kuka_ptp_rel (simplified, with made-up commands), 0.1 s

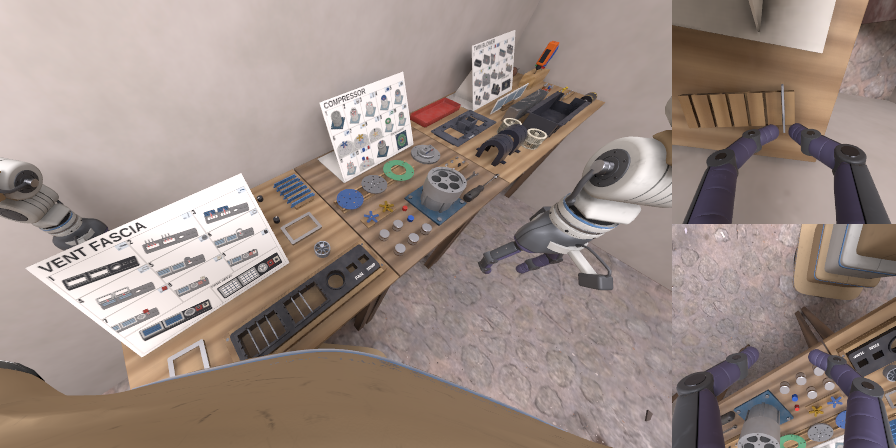R joints 112 51 -103 134 -84 13 77, 293 -300 253, 0 0 -100, -9 100 0, 50, tips 0 -34 146, 0 33 147. L joints 85 63 -123 50 -57 20 48, 336 645 79, 1 3 -100, -81 59 1, 9, tips 0 13 146, 0 -13 147. Torso joints 607. Base. Camera 88 8 647, 58 4 -81, 8 -100 0

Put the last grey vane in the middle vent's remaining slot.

R: GRIP(49.8)
L: PTP_REL {A1 -1.72, A2 -0.82, A3 0.27, A4 -0.76, A5 1.32, A6 -0.30, A7 0.75}
L: GRIP(8.7)
